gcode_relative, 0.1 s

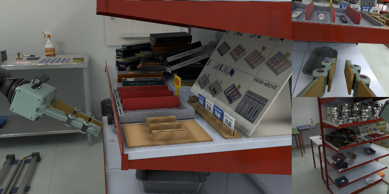R 727 -532 264, 87 -20 -45, -22 -98 1, 24. Base. Camera 745 -1328 599, 18 94 -29, 98 -18 0

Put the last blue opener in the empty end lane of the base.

G91 G1 X-0.9 Y3.0 Z-24.0
